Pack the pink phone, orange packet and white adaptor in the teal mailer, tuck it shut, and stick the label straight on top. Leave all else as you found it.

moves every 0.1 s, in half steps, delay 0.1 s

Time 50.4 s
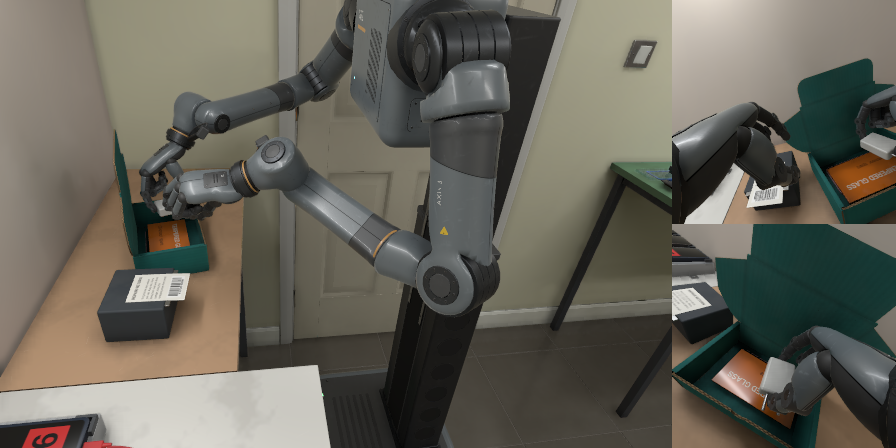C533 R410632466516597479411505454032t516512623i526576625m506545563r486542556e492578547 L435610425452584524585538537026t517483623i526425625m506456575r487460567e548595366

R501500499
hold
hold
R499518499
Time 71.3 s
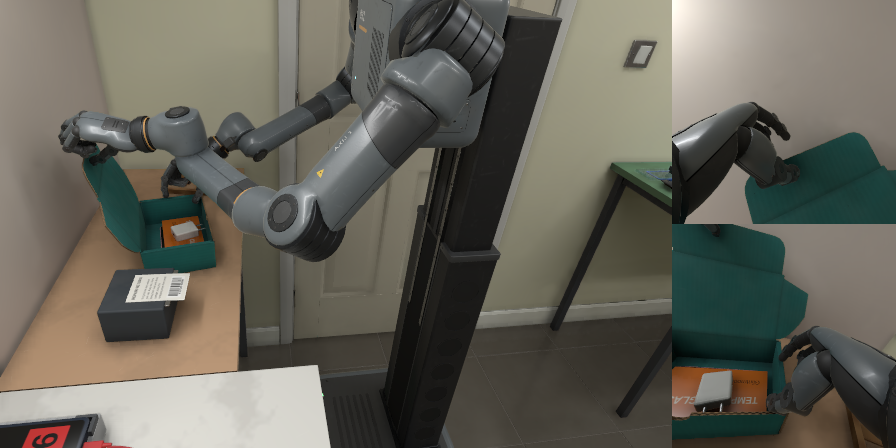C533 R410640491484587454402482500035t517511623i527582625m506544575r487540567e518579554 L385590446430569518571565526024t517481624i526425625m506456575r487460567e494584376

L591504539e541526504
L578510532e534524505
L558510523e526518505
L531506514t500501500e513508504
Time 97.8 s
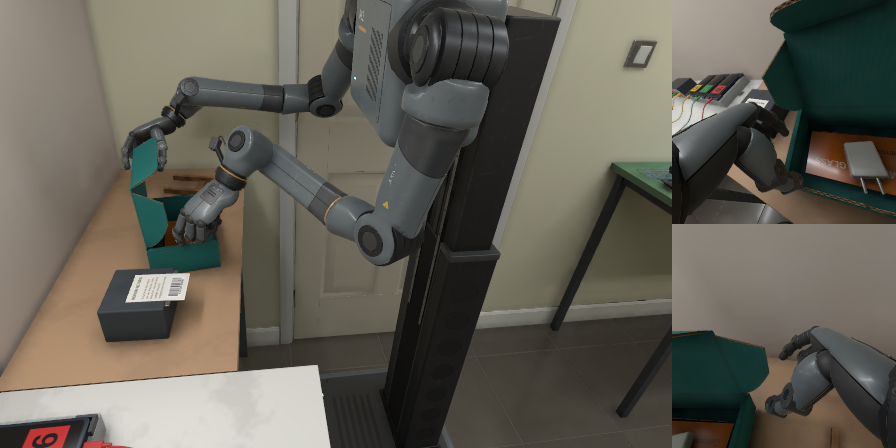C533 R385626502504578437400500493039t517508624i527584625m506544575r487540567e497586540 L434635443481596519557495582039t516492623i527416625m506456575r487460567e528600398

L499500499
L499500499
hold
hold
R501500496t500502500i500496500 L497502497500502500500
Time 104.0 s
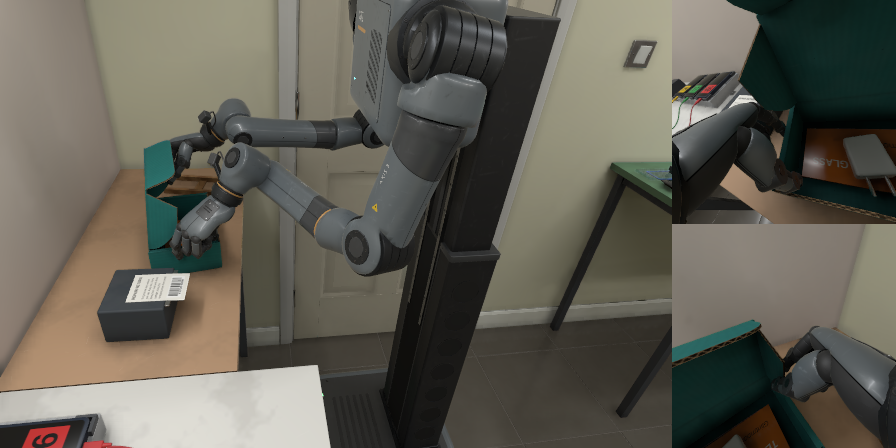C533 R405626488468577445413500550001t519533624i524556626m506545564r486542557e530598522 L432643441482596519561495579038t516492624i527418625m506456575r487460567e522599389

R513502481496484501500t499499499i500500499 Lt501500500i500503500
R511502480496484501500t498496499i501508498m500499504r500499503
R510502479496482501500t497491499i502516498m500500506r500498506 Li500502500
R508502480496482501500t497485499i502522494m500500506r500498506
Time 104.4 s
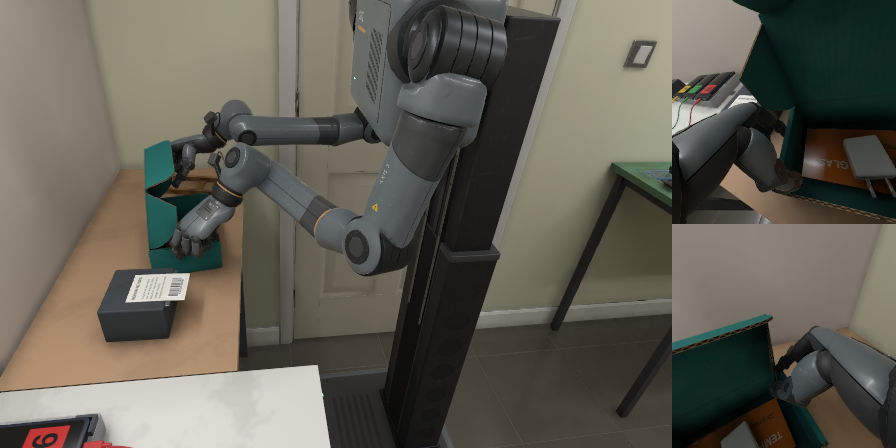C533 R407627485473575440409500541009t518527624i525562627m506544566r487542559e530597526 L432643441482596520562495579038t517492624i527419625m506456575r487460567e522599389

R504502482496484501500t499489500i503523494m500500506r500499506 Li500501500
R501500482497484503500t500496500i502516496m500499505r500500504 Li500500499
R500500483499484501500i501507498 Lt499500500i500499500
R501500482497484500500t500502500i500499501m500500502 Li500499500
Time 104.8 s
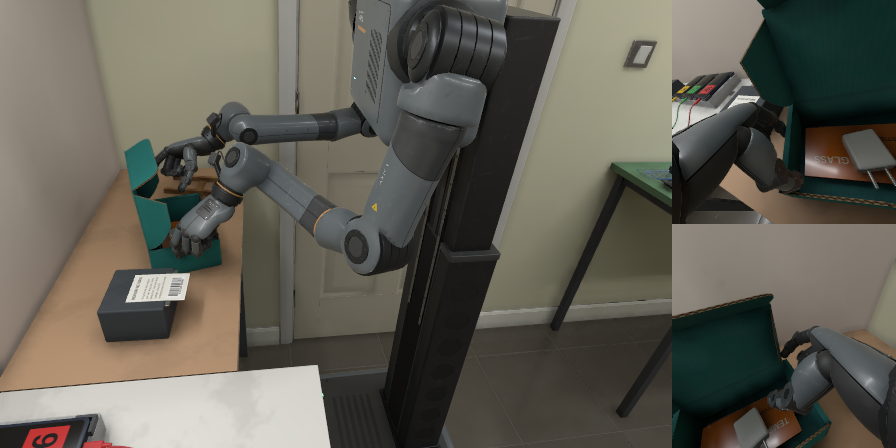C533 R408627481480574435404499530034t517516624i528589621m506544574r487540566e528595532 L432643441482596520562495578038t518492624i527418625m506456575r487460567e522599389

R501500482494482500500i499494502r500500501
R500500483496482501500i499491503 Lt498500500
R498502487496486501500i499490503 Li500499500
R498502490497490500500i499490502
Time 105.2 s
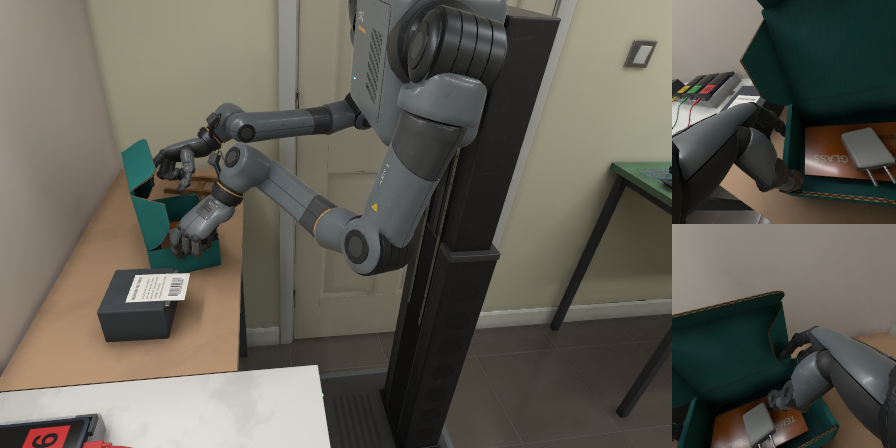C533 R409627477487572431402500518030t517517623i527584623m506544575r487540567e524592538 L432643441482596520562495579038t518491624i527417625m506456575r487460567e522599389

R499500493497494500500i499492501 Lt497501500
Ri499494501
hold
hold
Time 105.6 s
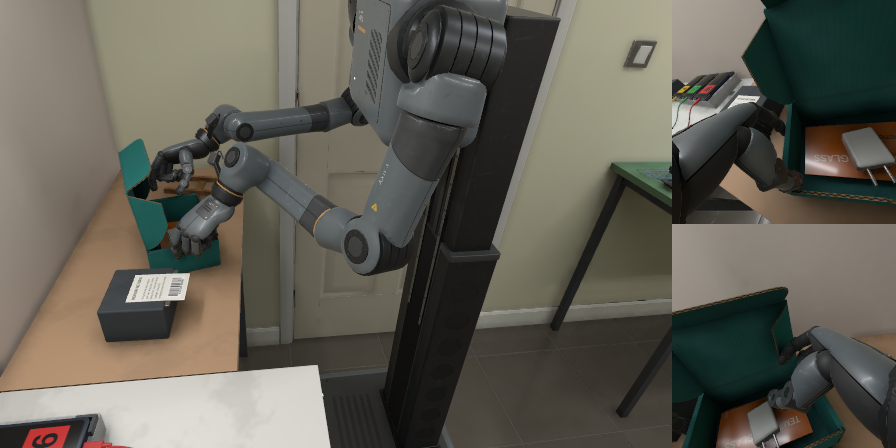C533 R408627476490570430401500514025t517518624i526574625m506544575r487540567e521590541 L432643441482596520562495578039t517491624i527416625m506456575r487460567e522599389

hold
Lt497501499
Ri500501500
Ri500502500
L501498501
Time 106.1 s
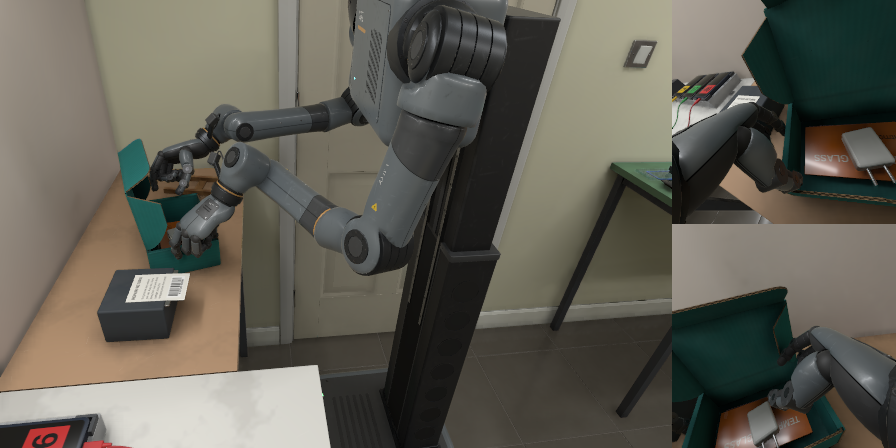C533 R408627476490570430401500514024t517518624i526572625m506544575r487540567e521590541 L432643441482596520562495579038t517491623i527416625m506456575r487460567e522599389

Ri500503500
hold
Lt497502500
Ri500502500
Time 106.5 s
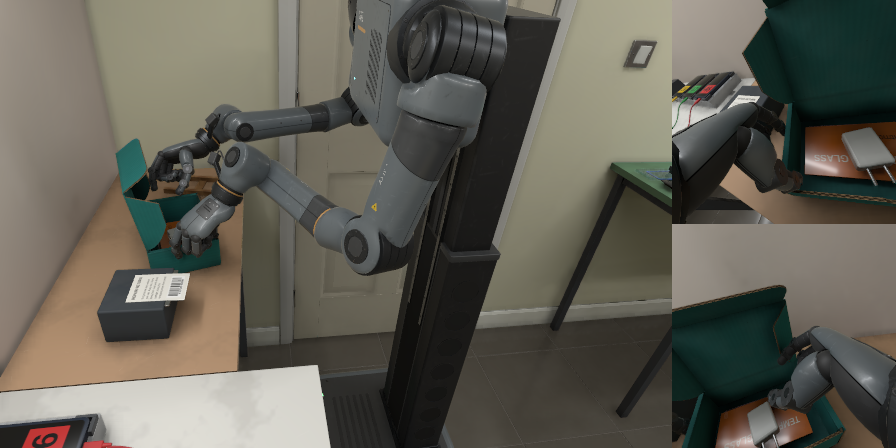C533 R408627476490570430401500514025t517518624i526574625m506544575r487540567e522590541 L432643441482596520562495579038t517491623i527416625m506456575r487460567e522599389

R499500501500498500500i500502500
R489500514503490500500
R478500531506478500500
R468500547506470500500i500502500e417418587
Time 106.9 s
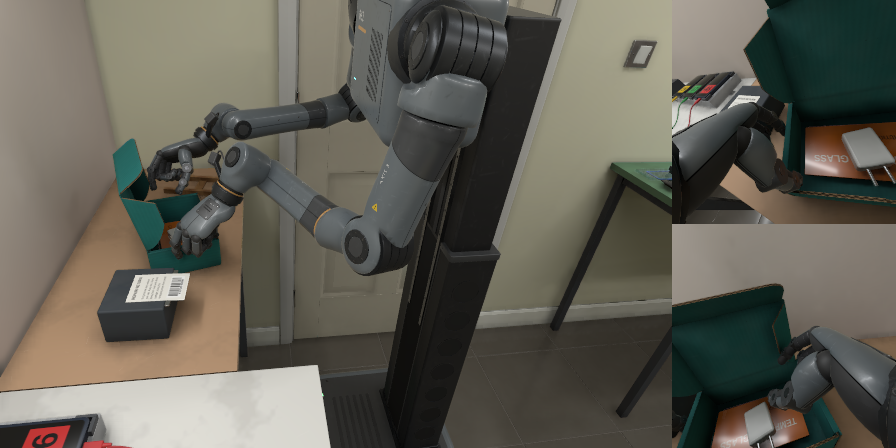C533 R407627478493571430400500509025t517518624i526575625m506544575r487540567e519589543 L432642441482596520562495579039t517491624i527416625m506456575r487460567e522599389

R461498557506466500500e406400582
R458496560506466500500e414412553 L500494500
R464492554506468500500 L501488499
R474490538506476500500 L501474496501504501500
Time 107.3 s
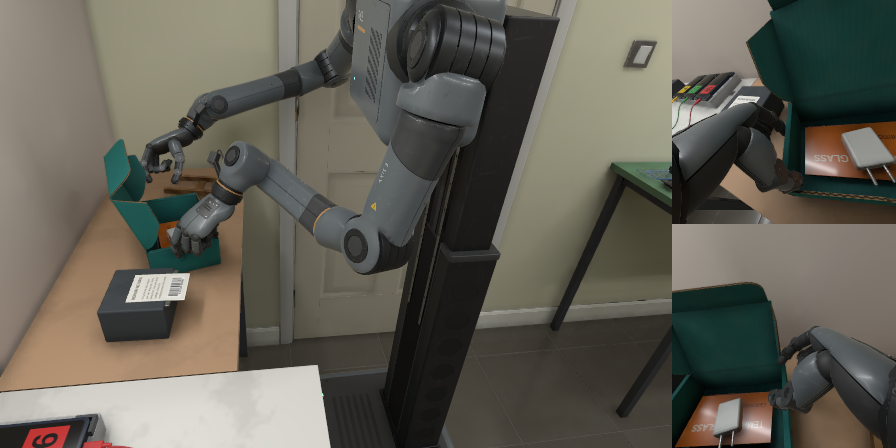C533 R400628490510574434401500485025t517518624i526575625m506544575r487540567e502571558 L432642442482596520562495579039t517491624i527416625m506456575r487460567e522599389

R485488524504484501500 L501462493501506501500
R493490518501488501500 L501464490506514503500e497496463
R495490517501490501500 L498474487510524504500e499494443
R493490516503490500500i500500501 L494484483513530507500e511494438
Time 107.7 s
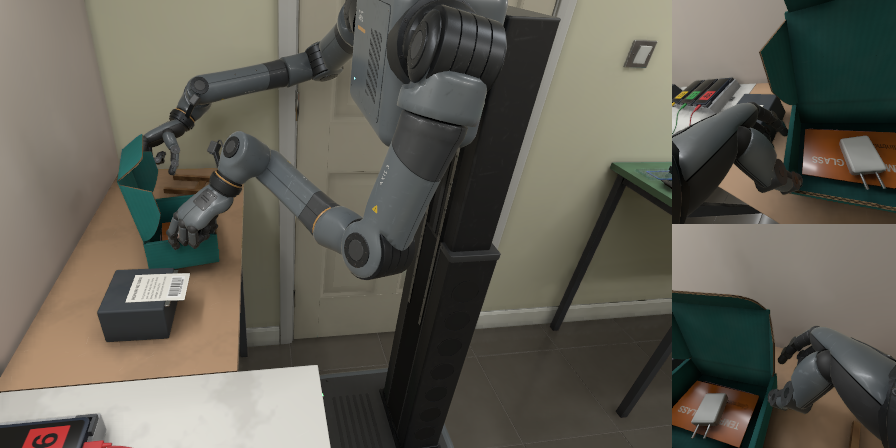C533 R397626496517576437404499474026t517518624i526576625m506544575r487540567e495568559 L432635440483596524567494574040t515492623i527416625m506456575r487460567e522599386

R493490516503490500500i500499500 L493492482514532506500t502499500e516492440
R493492516503492500500 L494496489513526504500
R495494517503492500500 L496498499510518504500
R494492514501492501500 L497502509506510503500
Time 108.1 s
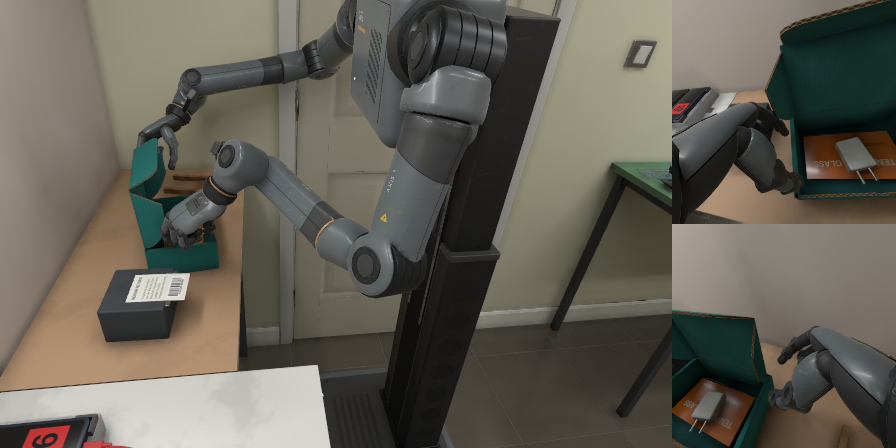C533 R396624500521577440406500467026t517518624i526575625m506544575r487540567e493567558 L431633438485592535581490558039t516492623i527416625m506456575r487460567e524597374

R494494511500494500500 L496504513
R497496506
L499502504
hold
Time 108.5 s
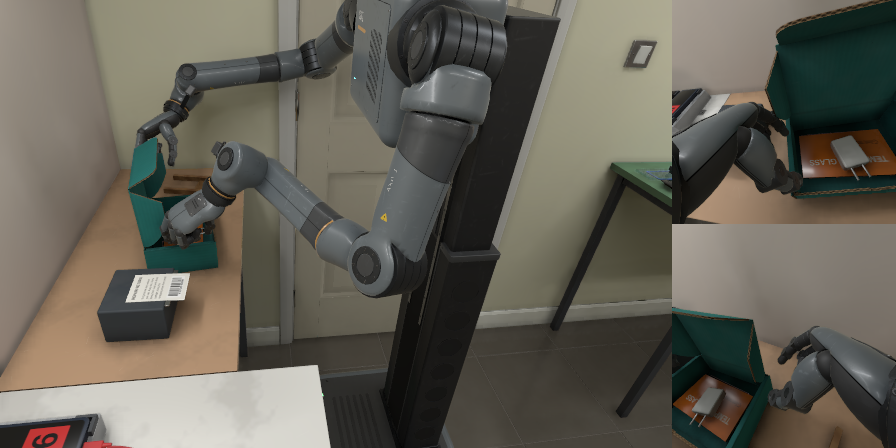C533 R395623502523577441407500464026t517518624i526575625m506544575r487540567e491566558 L430634440486592537582490556039t516492623i527416625m506456575r487460567e524597374

hold
R499498499497498503500 L499500499500502500500t501499500i500502500
R494494497496498504500 L499502499500504500500t500496500i499505500
R490492496494498506500 L497502497500506500500
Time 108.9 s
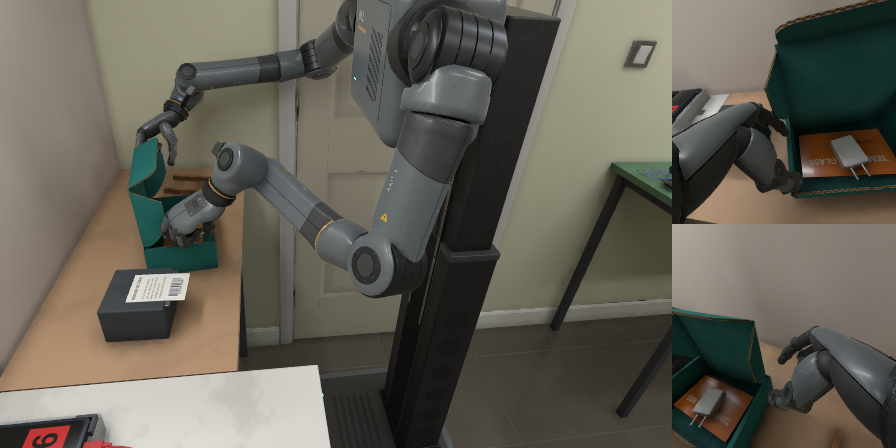C533 R395623501523577440407499463026t517518624i526575625m506544575r487540567e491567557 L430634440486592537583490555038t517491623i527417625m506456575r487460567e524597374

R490490496493498507500 L497502497500508500500t500496500i500505500
R491488494492496506500 L496502496500508500500t500497500i499505500
R491488494492496506500 L497504497500508500500t500497500
R490490493492496506500 L496504499500508500500t500497500
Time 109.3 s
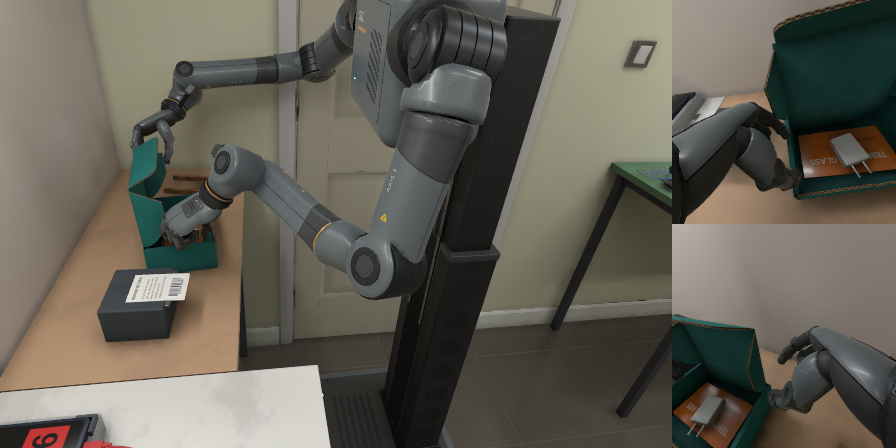C533 R393620500521575437408492461026t517518624i526575625m506544575r487540567e491568556 L430635439488592538586490551030t517487623i526424625m506456575r487460567e524596372

R490490496493496507500 L496502499500508500500t500496500
R490490496493496507500 L496502499500508500500t500495500i499506499r500500499
R490490496492496506500 L496504499500508500500t501489499i499512498m500500497r500500497
R490488493492498506500 L496504499500508500500t500499500i500499500m500500501r500500501
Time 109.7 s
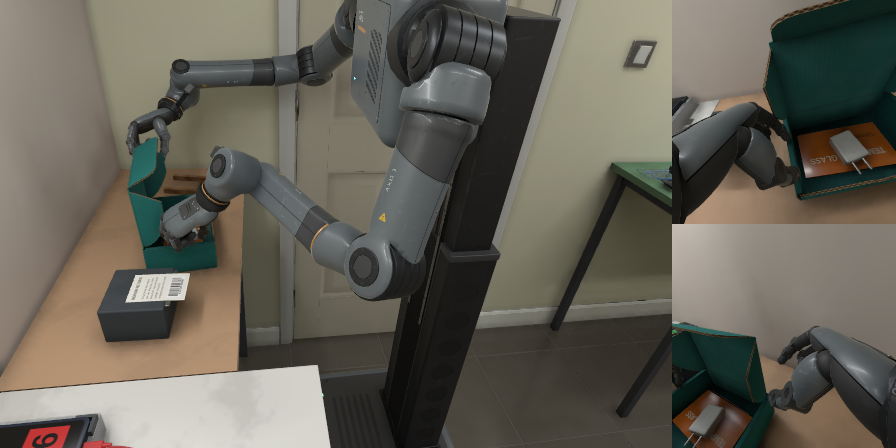C533 R390618499519572433410486459026t517518624i526575625m506544575r487540567e489570554 L429635439490592539589490545023t517482623i526428624m506456574r487460566e523596370

R490488493492498506500 L497506497500506500500t500502500i501494501m500500501r500500501
R491490494493496507500 L499510501i501490501
R491490497493496507500 L500514503500502500500i500496500
R493492496493498504500 L500518503i500499500
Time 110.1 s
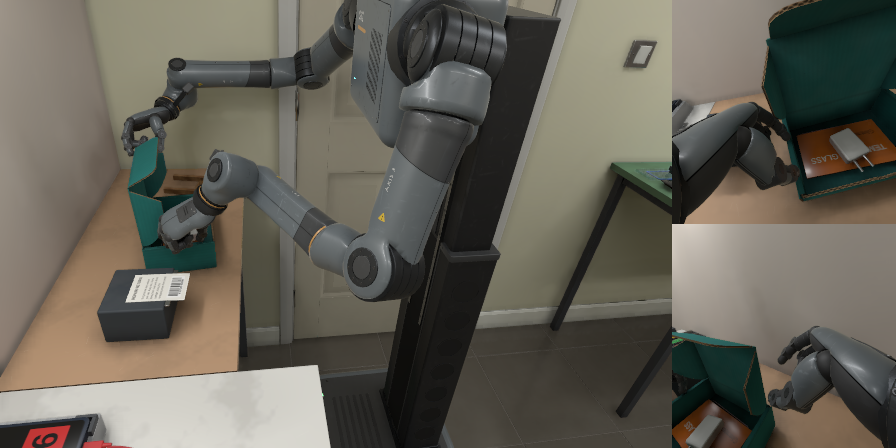C533 R388616498517569430412479458026t517518624i526575625m506544575r487540567e487572551 L428637439491592539590491542025t517482623i526425625m506456575r487460566e522595369

R493494496494498503500 L500524500
hold
Li500497501
R496504501500500500500
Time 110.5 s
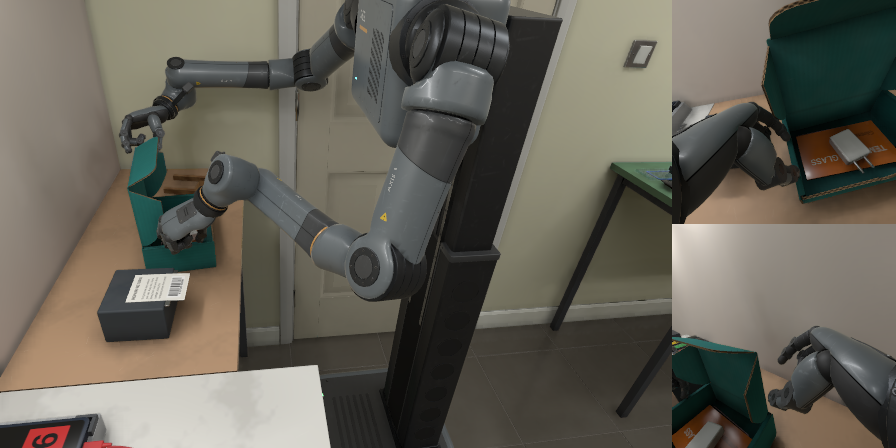C533 R388614497516567428413476458026t517518624i526575625m506544575r487540567e486572550 L428637439490591539591492542024t517482623i526427624m506456575r487460566e522595370

hold
Li500496502
Li500495502
hold
Li501494501
R494504500
hold
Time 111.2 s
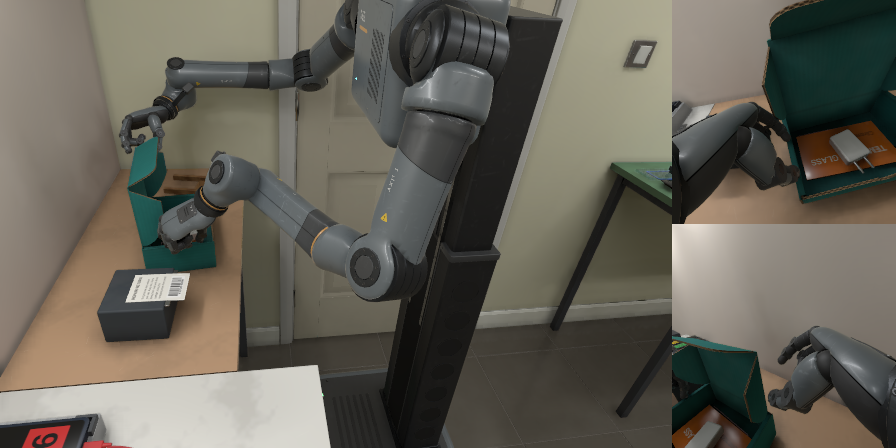C533 R388614497516567428413475458026t517518624i526575625m506544575r487540567e486573549 L428637439489591539591493542024t517482623i526427625m506456575r487460566e523595370

R494502500 Li501493501
hold
hold
R501504487494494506500 L503522503493500490500i501493501
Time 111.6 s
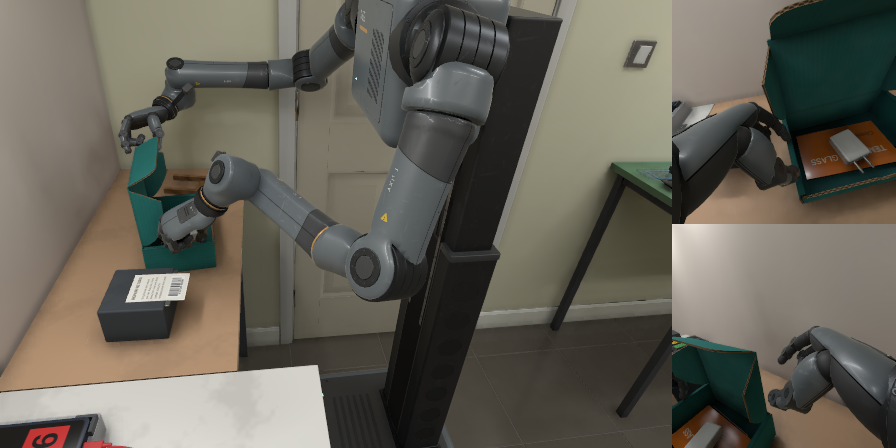C533 R387614497516567428413475458026t517518624i526575625m506544575r487540567e486573549 L428637439489591539591493542024t517482623i526426625m506456575r487460566e523595370

R507506470489488511500 L501520504486500489500i501492501e477498509
R514508457485484513500 L500520506483500489500
R521508456487486513500 L499520504481500487500
R532506467493492513500e524514501 L500518503483500489500
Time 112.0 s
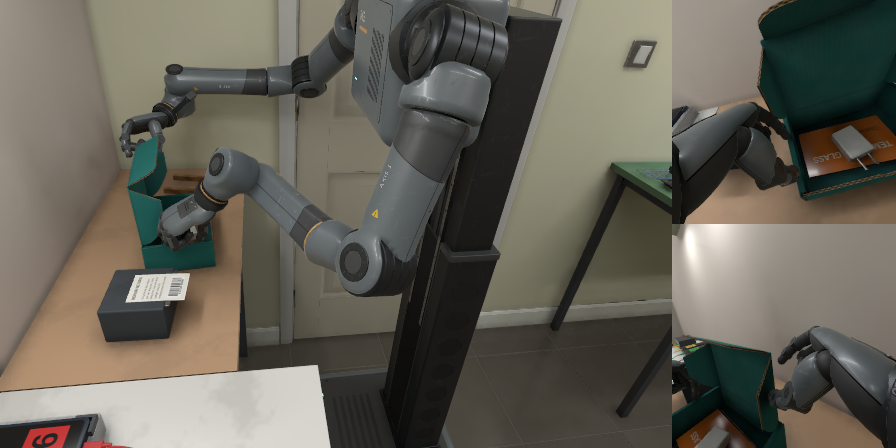C533 R390615490517562424419465453026t517518623i526575625m506544575r487540567e485576546 L428637440492595531590494543026t517482623i526423625m506456575r487460566e519595371

R542508480499498513500 L501520501487500490500i500496501
R547510495502502516500 L503520500493500490500
R545514505504504521500
R534516508504504524500i500499500 L501522499499500493500i500497501
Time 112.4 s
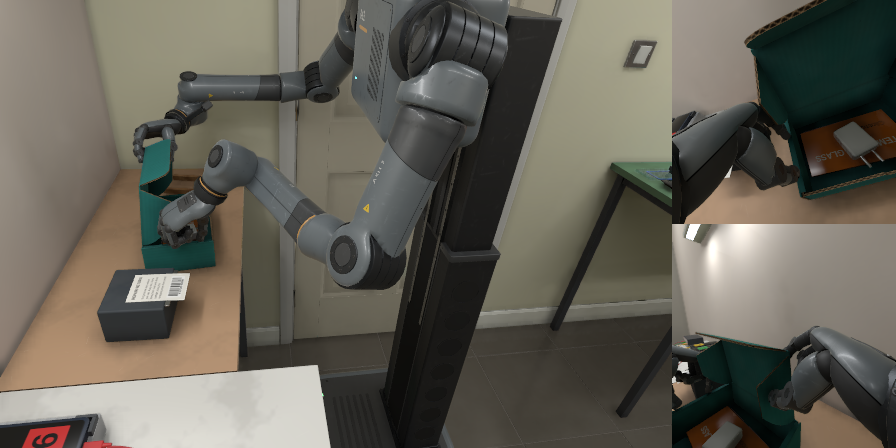C533 R399616487511564424424456452026t516518623i526576625m506544575r487540567e494579548 L428637440494597523590495543026t517482623i526423625m506456575r487460566e516595374

R524516504503502520500 L501522499
R510510501502502510500t501499500i500498500
Li500498500
R496504499500500500500i500498500
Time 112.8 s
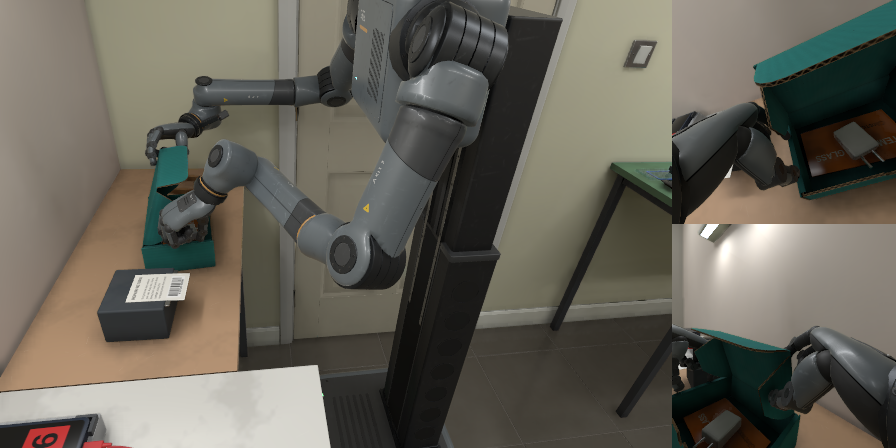C533 R404619488501567425429448452026t516518623i526576625m506544575r487540567e503582549 L428637440494597523590496543026t517482623i526424625m506456575r487460566e516594374

hold
Rt501500500i500498500 Li500498501
R497502500 L504520499
L504518499496500501500i500499501
L506514500493502510500
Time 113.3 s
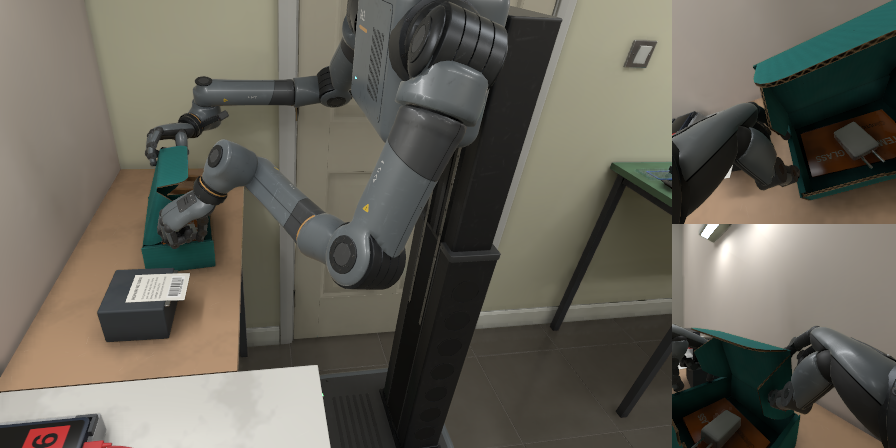C533 R403619488501567425429448452026t517517623i526575625m506544575r487540567e503582549 L428637440494597523590496543026t517482623i526424625m506456575r487460566e516595374

Rt501500501 L504512501494508511500
L500510503497514506500
L499512501499516499500t499501501i500501500
Rt500501500 L497514503500516492500i500502499
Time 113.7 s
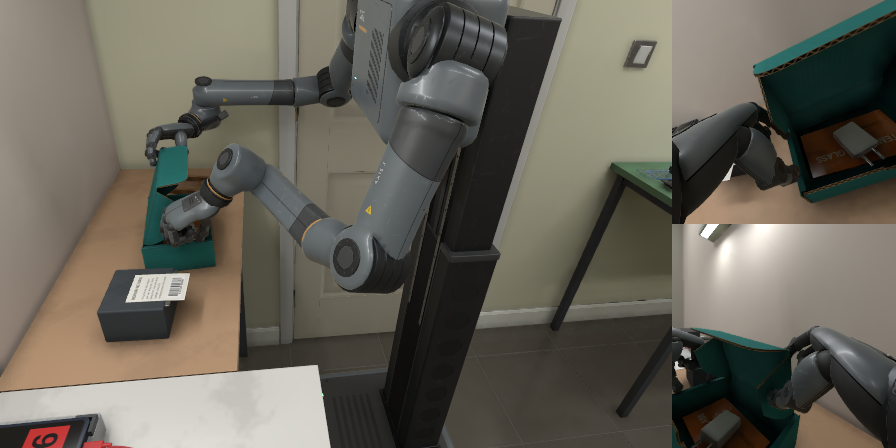C533 R403619488501567425429448452026t518517624i526575625m506544575r487540567e503582549 L428637440487597521592504538026t518482623i526422626m506456575r487460566e517594372

L496518501503510486500
L499520501503504483500i500502499
Lt499501500
Rt499500500 L504520501500500492500
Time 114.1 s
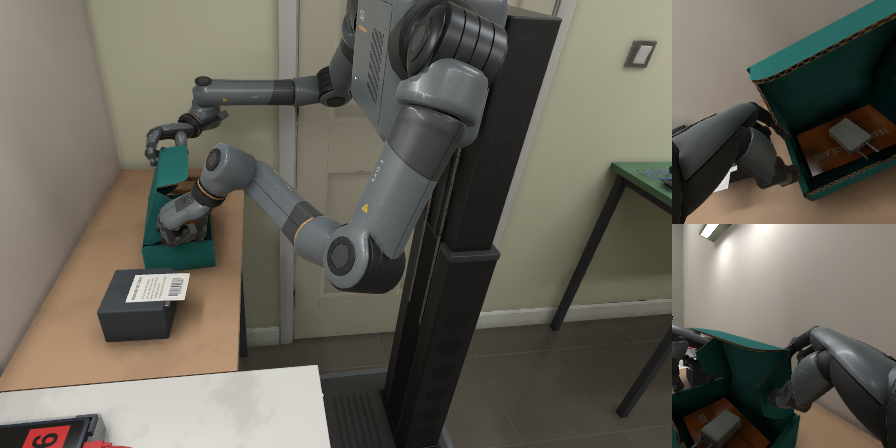C533 R403619488501567425429448452025t517517624i526575625m506544575r487540567e503582549 L427637440496597523595497531026t517483624i526424625m506456575r487460566e515593371

Rt499500499 Lt500500499i500502501
Lt500499500
L504522501
Rt500501500
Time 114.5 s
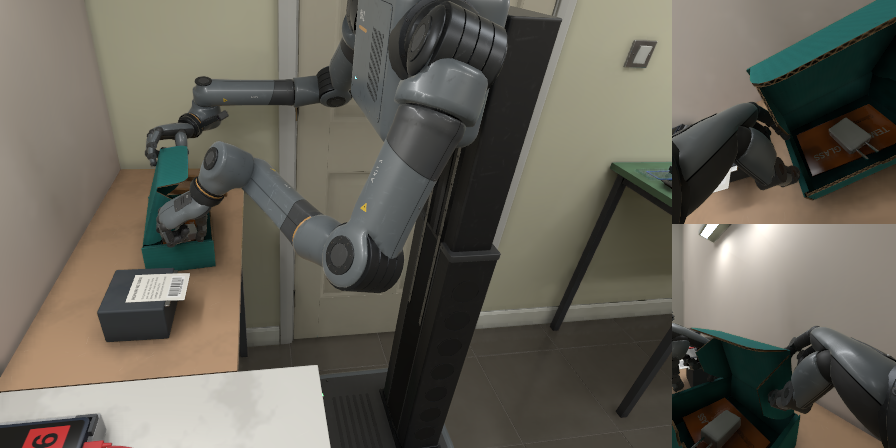C533 R403619488501567425429448452026t517517623i526575625m506544575r487540567e503582549 L427636440497597523595496532026t517483623i526424625m506456575r487460566e514593371

R501506501501500504500 Li500502500
R507512504503504511500
R516520507504506521500
R521528507505506527500 Li500501501
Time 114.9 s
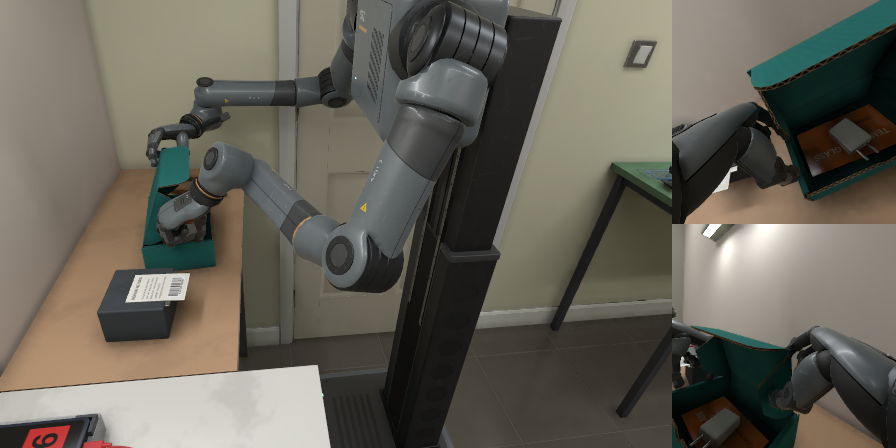C533 R404619489498567426431446452026t516518623i526575625m506544575r487540567e505582549 L427637441496597523595496532025t517482624i526426625m506456575r487460566e514593371

R521532507506506531500
R518534507507506532500i500498499 Li500500501
R514536508509506531500
R509538508507506530500
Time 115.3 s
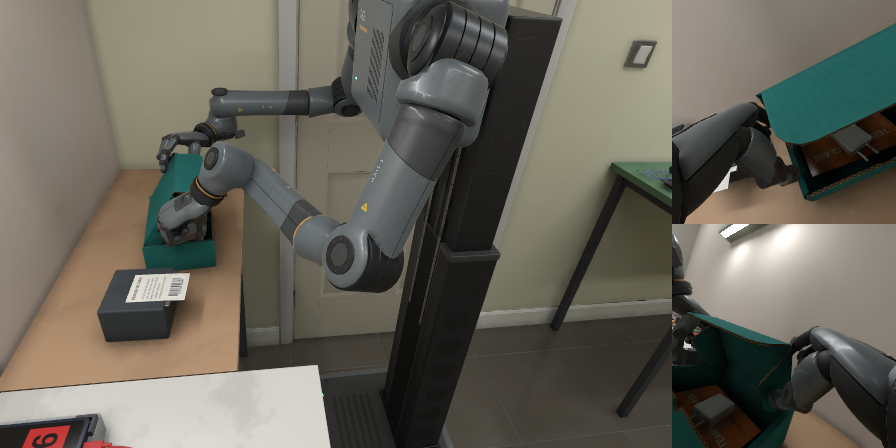C533 R408625490480568429442434453026t517518623i526577625m506544575r487540567e514587545 L427636441496597523595496531025t517482624i526426625m506456575r487460566e514593371

R503540508506506525500i500498500e517520474
R497538506506504523500t501505500i500494500m500500499r500500499e507516476
R494536503504504518500t501511499i499488499m500500497r500500497e498514476 Li500499501
R493530501503502514500t501516497i498482497
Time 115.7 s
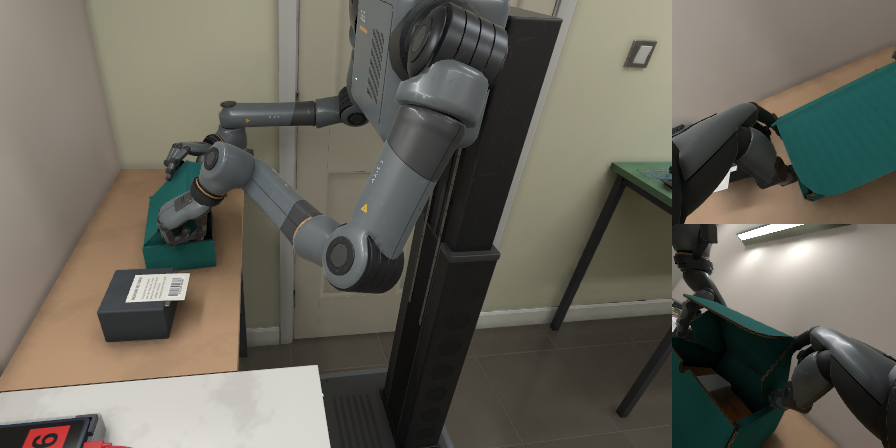C533 R409631492464566434454426451026t517519623i526579625m506544575r487540567e518591539 L427636441496597523595496531025t517482624i526426625m506456575r487460566e514593371

R493522501503502508500t501511497i499485497m500500497r500500497 Li500499500
R493516501t501505499i499489498m500500497r500500497
Rt500499501i499494500m500500497r500500497 Li500499500
Rt500496501i500497500m500500497r500500497
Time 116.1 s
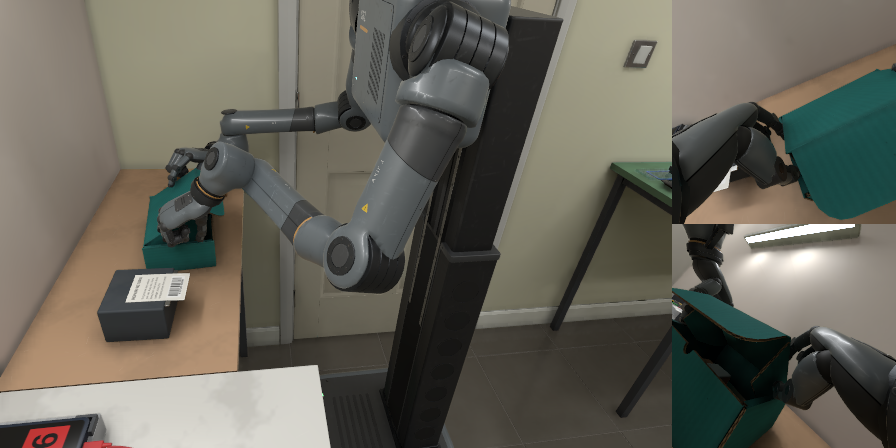C533 R408635492458563435459423451011t517530621i526572624m506544571r487540563e517593536 L427637441496597523595496531025t517482624i526425625m506456575r487460566e514593371

Rt500495501i500498500m500500497
Rt500495501i500499500r500501499
Rt500495501i500499500m500500501r500501501
Rm500500502r500500502
